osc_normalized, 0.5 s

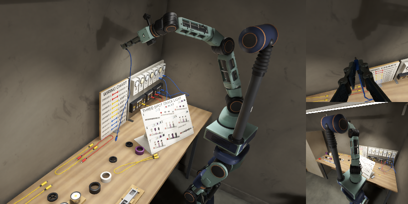R 508 456 682, 81 18 -56, 22 -98 0, 11. Base. Camera -395 1309 1036, 55 -69 -48, -74 -66 10

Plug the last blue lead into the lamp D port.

[0.000, 0.000, 0.000, 0.000, 0.000, 0.000, 1.00, -0.119, -0.158, 0.002]
